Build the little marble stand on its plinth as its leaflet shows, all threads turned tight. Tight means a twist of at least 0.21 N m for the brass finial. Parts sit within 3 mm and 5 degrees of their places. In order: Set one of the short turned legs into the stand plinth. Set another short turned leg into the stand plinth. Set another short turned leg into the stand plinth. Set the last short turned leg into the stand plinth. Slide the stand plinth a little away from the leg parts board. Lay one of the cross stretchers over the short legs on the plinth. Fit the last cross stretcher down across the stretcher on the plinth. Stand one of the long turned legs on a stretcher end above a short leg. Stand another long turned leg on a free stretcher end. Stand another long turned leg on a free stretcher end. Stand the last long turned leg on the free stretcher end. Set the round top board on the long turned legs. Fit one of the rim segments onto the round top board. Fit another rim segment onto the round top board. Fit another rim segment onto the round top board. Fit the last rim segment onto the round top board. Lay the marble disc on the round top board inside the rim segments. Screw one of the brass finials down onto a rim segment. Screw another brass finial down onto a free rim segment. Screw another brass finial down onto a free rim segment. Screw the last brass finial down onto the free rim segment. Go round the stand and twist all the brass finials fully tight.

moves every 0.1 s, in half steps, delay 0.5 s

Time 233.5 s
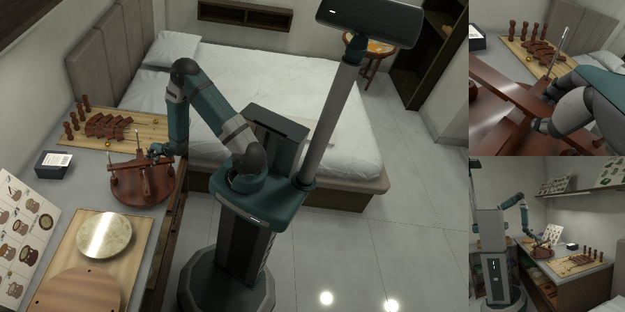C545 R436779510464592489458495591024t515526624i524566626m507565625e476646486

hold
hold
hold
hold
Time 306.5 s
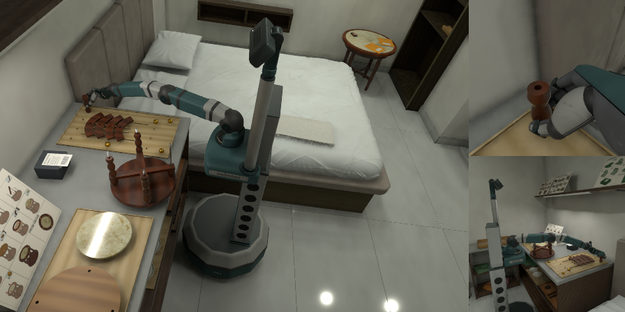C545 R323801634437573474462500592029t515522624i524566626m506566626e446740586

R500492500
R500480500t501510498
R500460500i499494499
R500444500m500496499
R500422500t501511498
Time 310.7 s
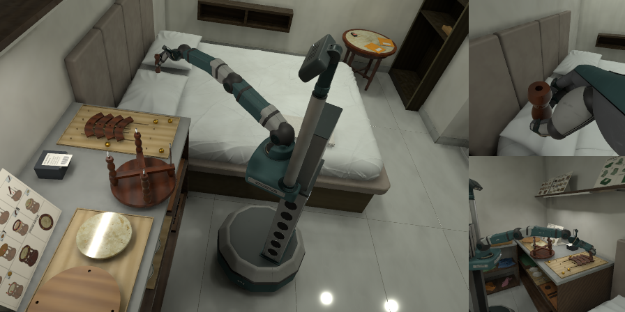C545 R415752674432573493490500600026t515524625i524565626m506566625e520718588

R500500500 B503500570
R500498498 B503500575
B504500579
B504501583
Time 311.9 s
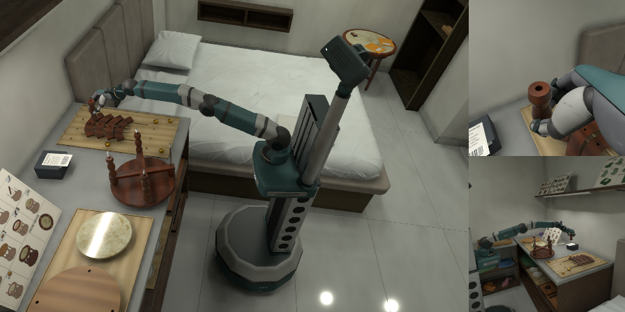C545 R360752547448573456436500577026t515524625i524565626m506566625e495718534

B504501576
B503501572
B503501567
R500498502 B502501562
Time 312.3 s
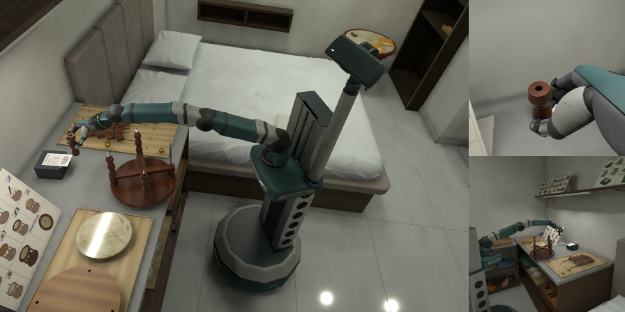C545 R361752489460573444419500558026t515524625i524565626m506566625e495718510

B502501555
B502501549
B502501543
R498500500 B501501535
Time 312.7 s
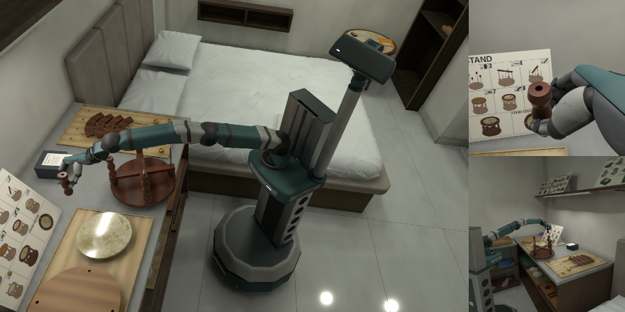C545 R376752434475573437407500537026t515524625i524565626m506566625e500719490

R498500502 B501501527
B501501519
R500500502 B500501511
R498500502
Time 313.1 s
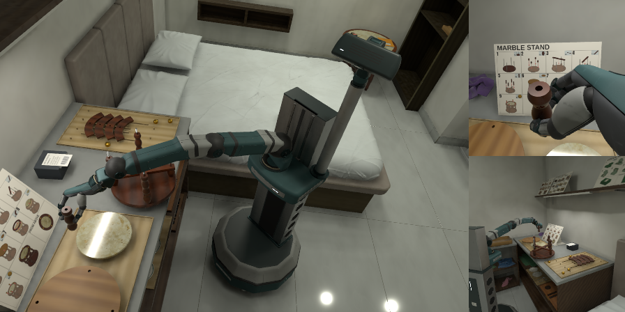C545 R389752406483573434403500524026t515524625i524565626m506566625e505719477

Rt502512497m501496499
hold
hold
hold
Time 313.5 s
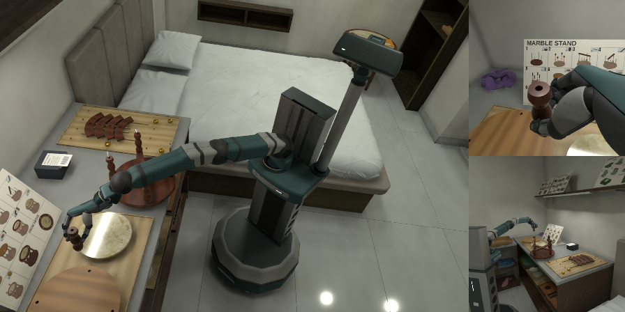C545 R398752392488573433402500517026t515524625i524565626m506566625e508719472

R500498500500500500500
hold
hold
hold
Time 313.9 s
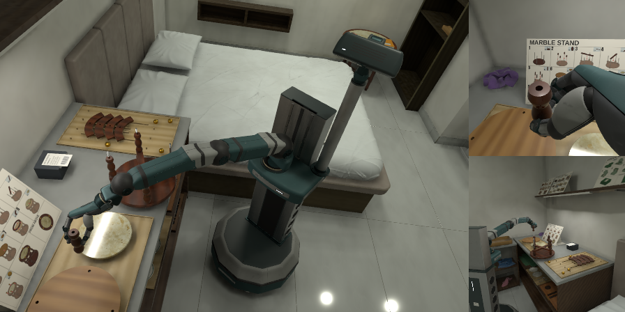C545 R398752392488573433402500517026t515524624i524565626m507566625e508719472

R503496510 B500500500
R509494521500502500500
R520486542500504500500
R530482560500506500500
R539476581500506500500
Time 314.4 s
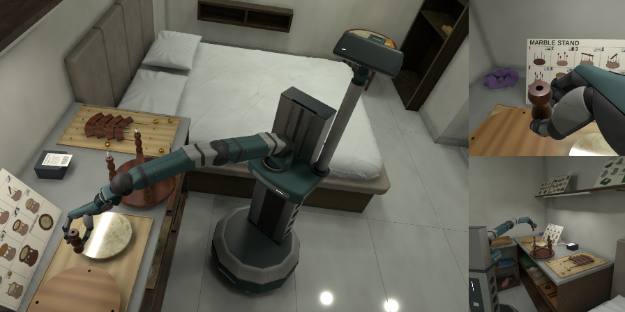C545 R398752392488573433402500517026t515524624i524565626m507566625e508719472

R545472597502508500500
R548472602502510498500
R548472602502510498500
R548474600502510498500
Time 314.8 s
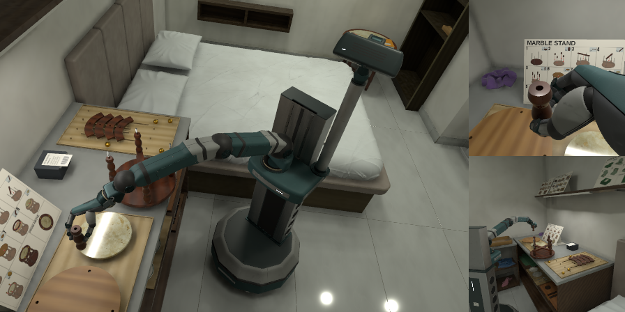C545 R402749400486573433402500520026t515524624i524565626m507566625e513703477

R548474602502510498500
R548474602502512498500
R547472605502512500500
R546476603502512500500
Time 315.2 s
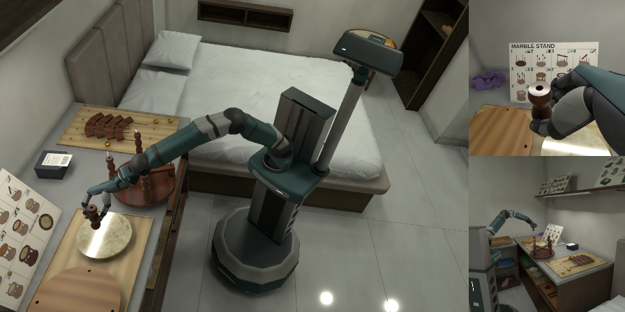C545 R411743420482573434403500526026t515524624i524565626m507566625e525683488

R548478602502514498500
R548480604500514498500
R547482605500516498500
R547486607502516498500
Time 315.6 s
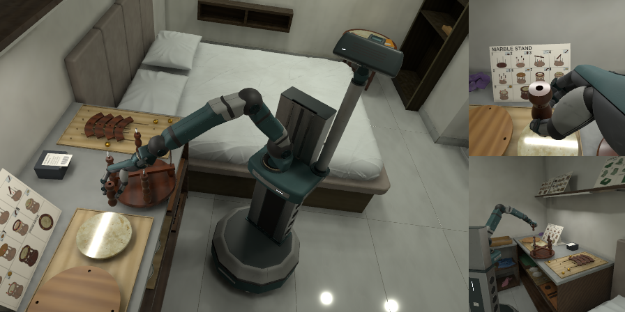C545 R420739439477573435406500533026t515524624i524565626m507566625e537670499

R549488606502516498500
R549490606502518498500
R549490606502520498500
R547492609502520498500
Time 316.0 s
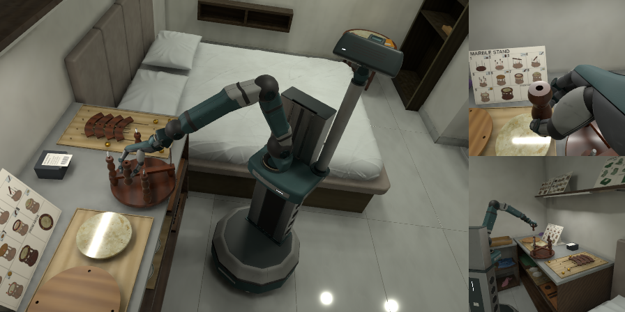C545 R431734463469572438410500544026t515524624i524565626m507566625e552663508

R547490609502522500500t503512498
R547490609500522500500
R547492605502522498500
R541492593502520498500
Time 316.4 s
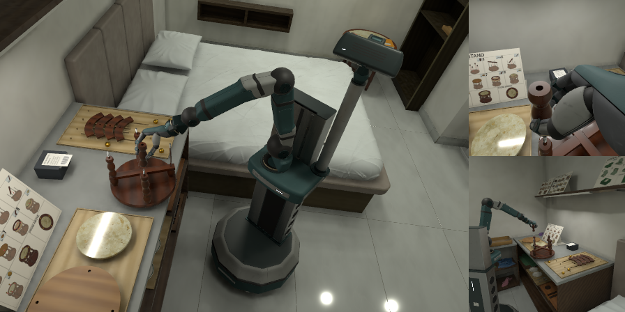C545 R440732482463573442415500553026t515524624i524565626m507566625e566659514

R533492580502518498500
R524494557500514498500
R513498539500510498500
R505500522
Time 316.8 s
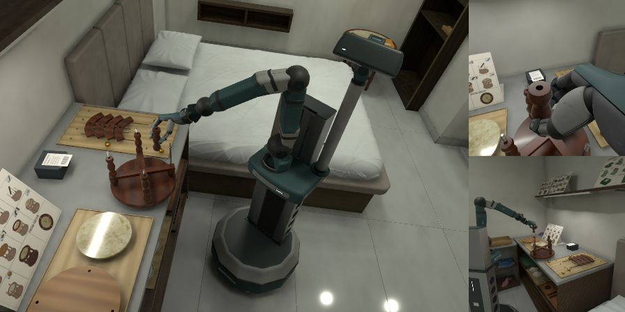C545 R451729506454573449426500567026t516524625i524565626m507566625e579659515

R501500510
hold
Rt500512497
hold
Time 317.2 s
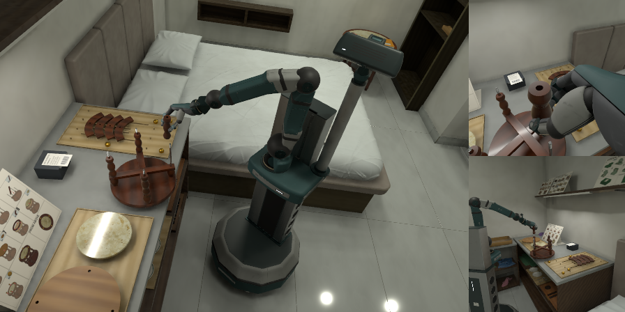C545 R456728517450573453432500574026t517524625i524565626m507566625e585659515

hold
R503506495
R507516491500498500500
R509530491
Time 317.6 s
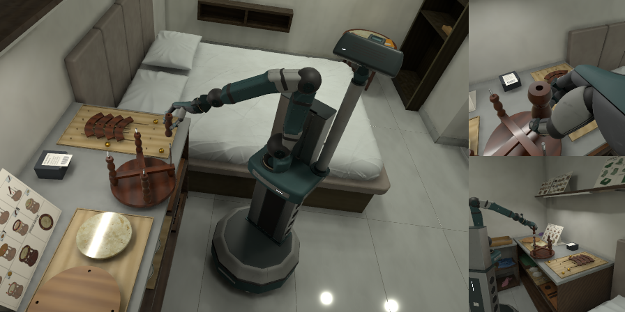C545 R457728519449573454433501575026t517524625i524565626m507566625e586659515

R507540491500498500500
R503538494
R502528498
R502514500
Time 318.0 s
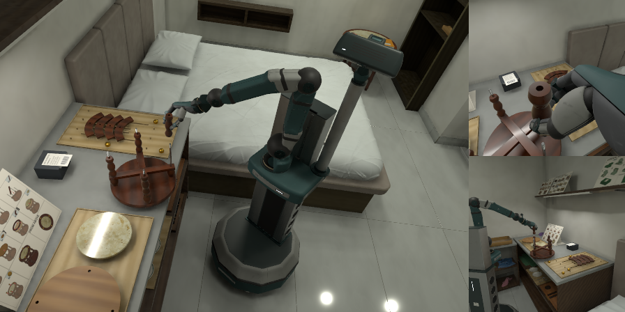C545 R457729518450573454433501574026t516525624i524565626m507566625e586659515

hold
hold
hold
R500500500
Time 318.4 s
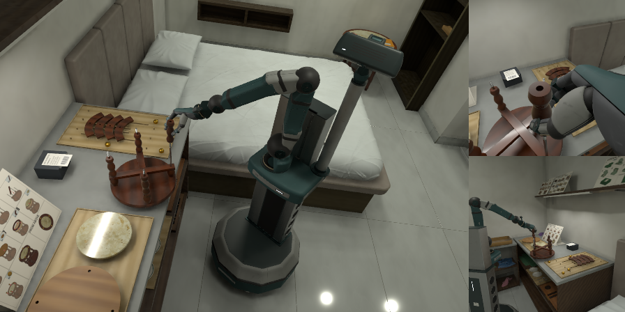C545 R458737517450573454432500574026t516525624i524565626m507566625e583659515

R502502500
R502504500
R502506500
R500506500
R500508500
R500508500
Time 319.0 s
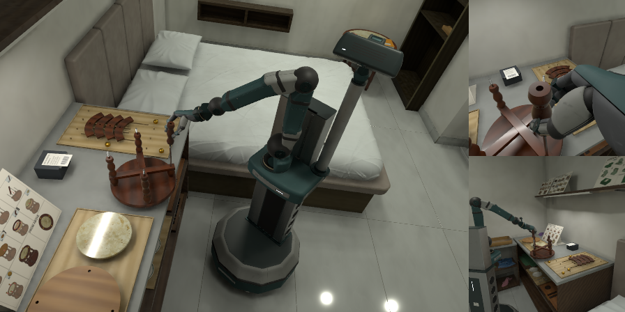C545 R458738517450573454432501574026t516525624i524565626m507566625e583659515

R500508500
R500510500
R500500500
hold
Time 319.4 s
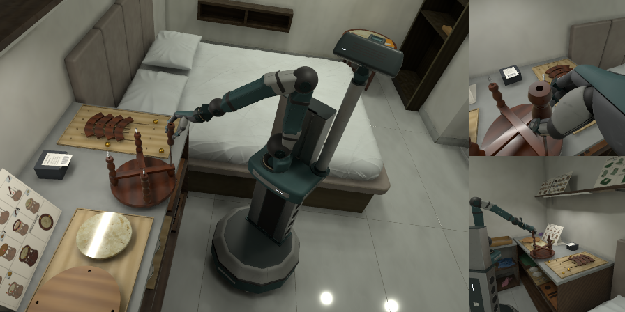C545 R459739517450573453432501574026t516525624i524565626m507566625e582659515

hold
Rt500511498m499495498
hold
hold
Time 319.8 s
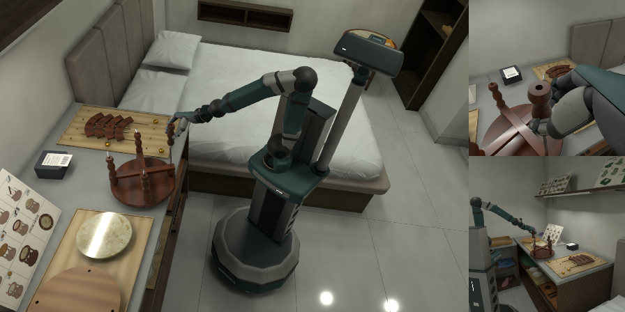C545 R459740517450573453432500574026t516525624i524565626m507566625e582659515

hold
R498498500
R498494500
R498494500
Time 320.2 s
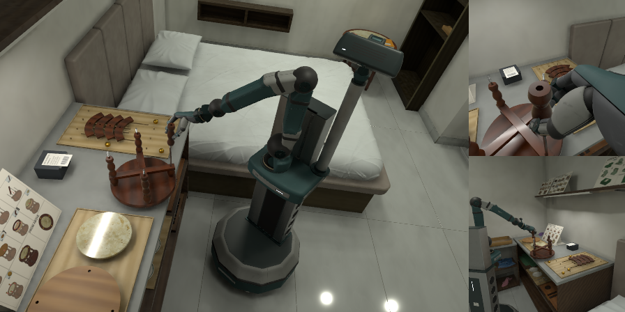C545 R459740517450573453432501574026t516524625i524565626m506566625e582659515

R496496501
R494500501
R494500503
R496500503
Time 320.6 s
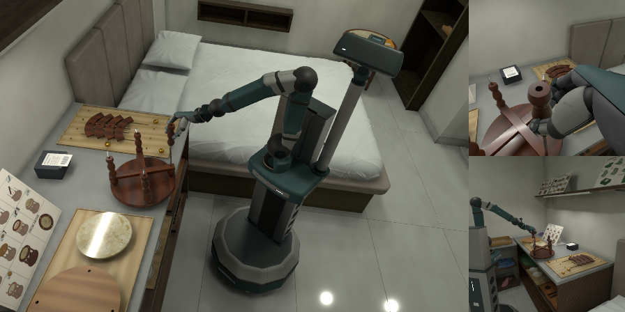C545 R458739517450573453432501574026t515524625i524564626m506566625e582659515

hold
R500502500
R500506500
R500508500
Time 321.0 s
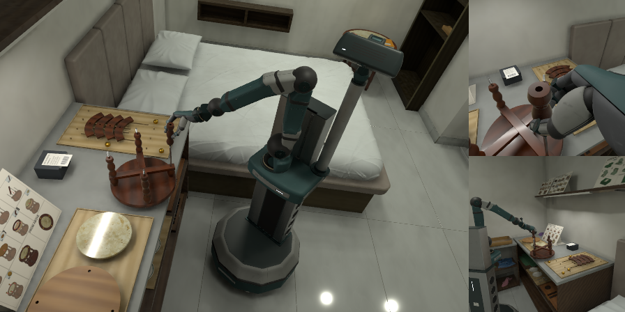C545 R457739517450573454432501574026t515524625i524564626m506566625e581659515

R500510500
R500512500
R500500500500500500500
hold
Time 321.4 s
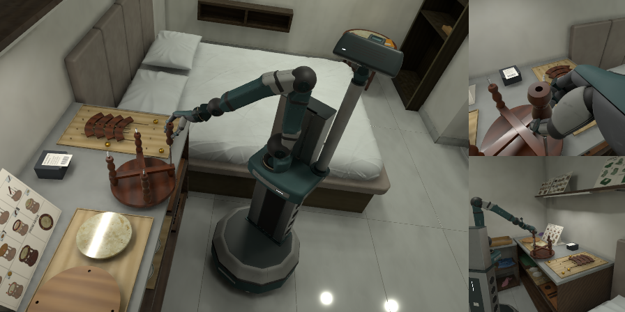C545 R457739517450573454432500574026t515524625i524564626m506566625e581659515

hold
hold
hold
hold
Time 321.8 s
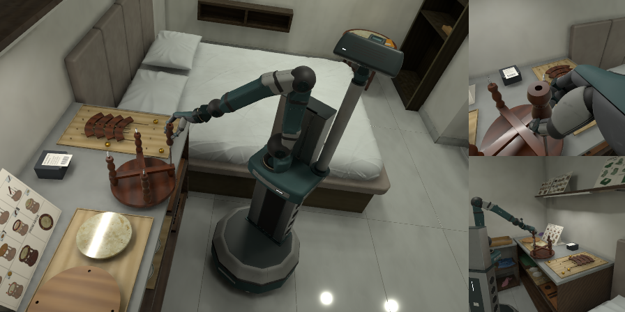C545 R457740517450573454432500574026t516524625i524565626m506566625e580659515

hold
R500496500
R500494500
R502494500
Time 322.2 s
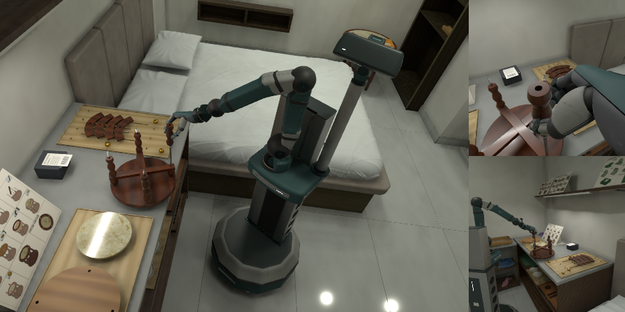C545 R457740517450573454432500574026t516524625i524565626m506566625e581659515

R506498497
R507500495500498500500
R507500495
hold
R502500500
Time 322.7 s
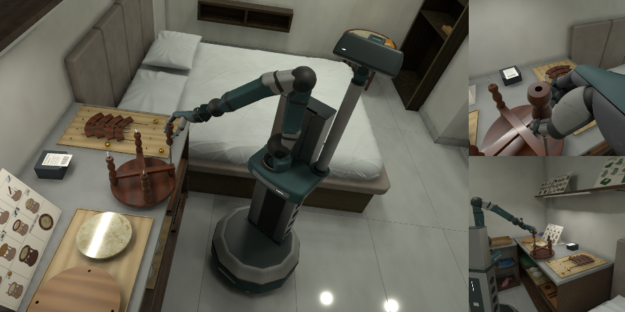C545 R457739517450573454432500574026t515524625i524564626m506566625e581659515

R500502500
R500504500
R500508500t500512497
R500510500
